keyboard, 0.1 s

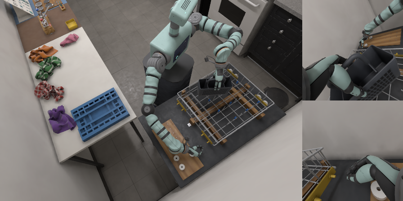R 224 1179 218, 70 51 50, 50 15 -85, 0, tips 13 36 104, 20 43 105, 5 42 105. L 319 946 574, 0 100 0, -2 0 100, 72, tips 13 3 104, 20 -83 106, 6 -80 106. Base. Camera 2101, -9 89 44, 100 10 0

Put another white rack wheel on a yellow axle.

R> a2 r10 s2 thumb -1 -3 1 index 0 4 1 middle 1 5 1 L> x15
